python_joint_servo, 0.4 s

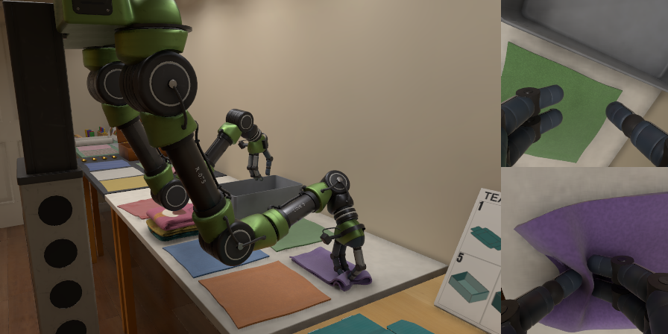R joints -6 16 91 -42 -107 -97, 557 -240 19, -1 0 -100, 0 100 0, 4, tips 0 -11 142, 12 11 144, -12 10 144. L joints 5 18 116 -9 -85 -167, 606 286 187, 17 0 -99, 92 35 16, 36, tips 0 27 146, 12 -26 147, -12 -26 147. Torso joints 589. Base. Camera -153 -1022 538, 47 86 -21, 88 -48 -3
right.servo_j([-0.108, 0.281, 1.584, -0.733, -1.864, -1.687])
right.gripper.move(0.004)
right.move_thumb(0.000, -0.011, 0.142)
right.move_index(0.012, 0.011, 0.144)
right.move_middle(-0.012, 0.010, 0.144)
left.servo_j([0.095, 0.311, 2.031, -0.158, -1.492, -2.912])
left.gripper.move(0.036)
left.move_thumb(0.000, 0.027, 0.146)
left.move_index(0.012, -0.026, 0.147)
left.move_middle(-0.012, -0.026, 0.147)
torso.move(0.589)
base.move(0.000, 0.000, 0.000)

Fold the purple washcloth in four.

right.servo_j([-0.120, 0.282, 1.575, -0.731, -1.868, -1.675])
right.gripper.move(0.000)
right.move_thumb(0.000, 0.007, 0.134)
right.move_index(0.012, -0.004, 0.139)
right.move_middle(-0.012, -0.004, 0.139)
left.servo_j([0.095, 0.312, 2.030, -0.158, -1.492, -2.912])
left.move_index(0.012, -0.026, 0.146)
